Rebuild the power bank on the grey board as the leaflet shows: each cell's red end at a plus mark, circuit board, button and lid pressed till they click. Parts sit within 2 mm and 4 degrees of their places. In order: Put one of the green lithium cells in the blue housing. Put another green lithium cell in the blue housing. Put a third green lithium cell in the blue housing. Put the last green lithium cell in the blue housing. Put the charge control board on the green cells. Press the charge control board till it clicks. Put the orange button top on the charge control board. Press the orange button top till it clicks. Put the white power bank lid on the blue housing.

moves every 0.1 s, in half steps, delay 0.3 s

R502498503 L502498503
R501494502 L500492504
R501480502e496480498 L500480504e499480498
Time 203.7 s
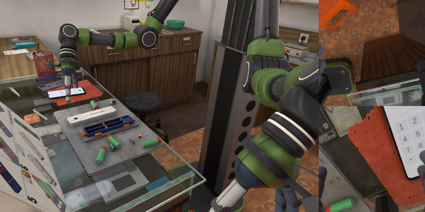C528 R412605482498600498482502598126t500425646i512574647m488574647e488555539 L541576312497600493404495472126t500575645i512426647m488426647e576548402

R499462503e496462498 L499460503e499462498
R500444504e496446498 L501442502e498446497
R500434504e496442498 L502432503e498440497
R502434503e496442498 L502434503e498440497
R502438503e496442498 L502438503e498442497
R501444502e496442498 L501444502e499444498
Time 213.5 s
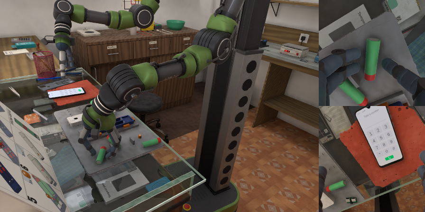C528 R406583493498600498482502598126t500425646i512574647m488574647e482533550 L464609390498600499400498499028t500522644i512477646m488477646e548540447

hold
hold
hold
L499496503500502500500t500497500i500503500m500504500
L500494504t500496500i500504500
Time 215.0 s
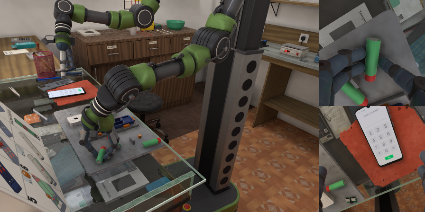C528 R406583493498600498482502598126t500425646i512574647m488574647e482533550 L464609390500600500400500500017t500517645i512483646m488483646e547539446

Lt500487494i500510496m500510496
Lt500486494i500510496m500510496
L502492503t500486494i500511496m500511496
L502478503
L500466512491504515500
L495454526473512540500t500487495
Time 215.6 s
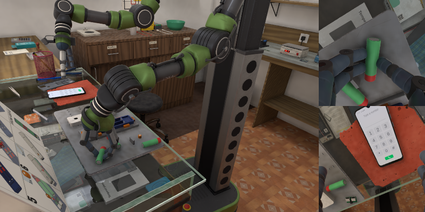C528 R406583493498600498482502598126t500425646i512574647m488574647e482533550 L464609390500600500400500500012t500514644i512485646m488485646e547539446

L491454550457526559500
L486458572443546568500
L479468588440566556500
L471478598443586530500
L459486601459596495500
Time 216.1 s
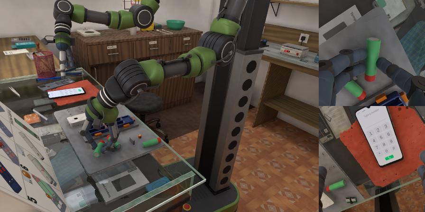C528 R406583493498600498482502598126t500425646i512574647m488574647e482533550 L463604393483598489402484507012t500514645i512485646m488485646e556545454

L452490598483596457500
L455494584506580426500
L464496564523556408500
L476498545528534412500
L486500530525520433500
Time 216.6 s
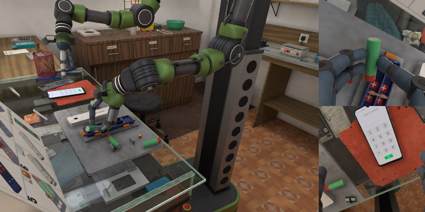C528 R407583493498600498482502598126t500425646i512574647m488574647e482533550 L455599412457588478426480564012t500514645i512485646m488485646e563548462

L495502519516510457500
L502502511
hold
hold
hold
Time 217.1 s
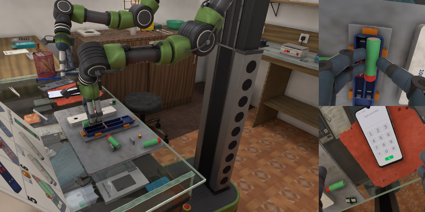C528 R406583493498600498482502598126t500425646i512574647m488574647e482533550 L450600422503600499443503582012t500514645i512485646m488485646e535534450

hold
hold
hold
L502502503503500498500
L503508505504500495500
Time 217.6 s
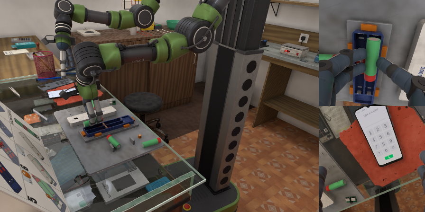C528 R406583493498600498482502598126t500425646i512574647m488574647e482533550 L451601422507600500443504582012t500514645i512485646m488485646e533532449

L502510503504500495500
L502512503
L501512502
L501512502
hold
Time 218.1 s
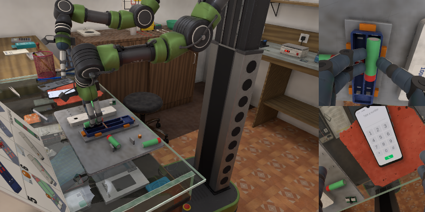C528 R406583493498600498482502598126t500425646i512574647m488574647e482533550 L451602423509600502443504582012t500514645i512485646m488485646e531531448

L500502500
hold
hold
hold
L503500501t500491497i500509497m500509497
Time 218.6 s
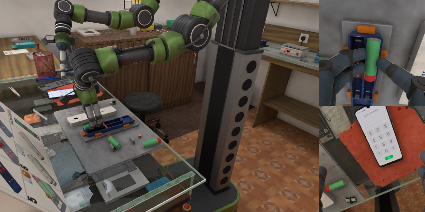C528 R406583493498600498482502598126t500425646i512574647m488574647e482533550 L450604423510600502443504582012t500514645i512485646m488485646e530530447

Lt500497499i500503499m500503499
Lt500501500i500499500m500499500
Lt500502500i500498500m500498500
L501486502499502503500t500503500i500497500m500497500
L503474505499506506500t500504500i500496500m500495500
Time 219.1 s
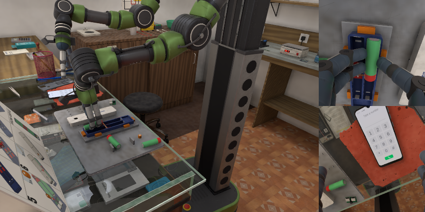C528 R406583493498600498482502598126t500425646i512574647m488574647e482533550 L450604423509600502443504582013t500515645i512485646m488485646e530530447

L503468517493526523500t500513500i500487500m500487500
L504470530486548542500t500515500i500485500m500485500
L505478542475568558500t500512500
L506486548465582566500t500507500
L504492552456592562500
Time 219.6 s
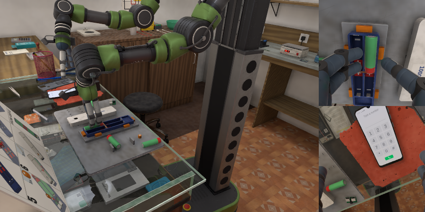C528 R406583493498600498482502598126t500425646i512574647m488574647e482533550 L450601423503600500449502586032t500525645i512476647m488476647e532532449

L503498550448600553500
L499500548444604535500
L497500542441606518500
L497500537440608502500
L498500534438608491500
